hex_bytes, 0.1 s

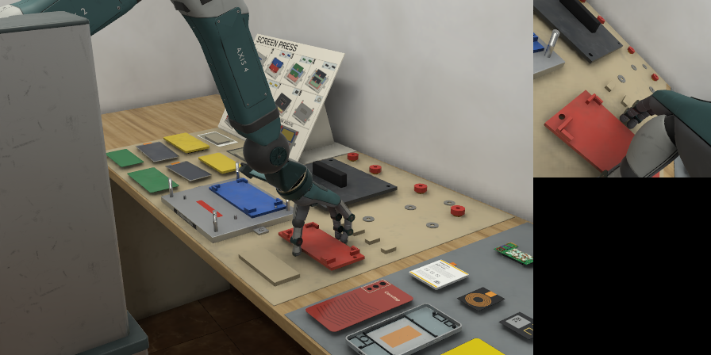R 78 550 1078, 1 100 1, 85 -1 53, 84, tips 15 -3 125, 21 97 126, 4 96 125. Base. Camera 568, -1 36 93, 100 3 0

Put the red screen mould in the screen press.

8008008008008008002EB7FF83880A8007DA8008007BC800800800800
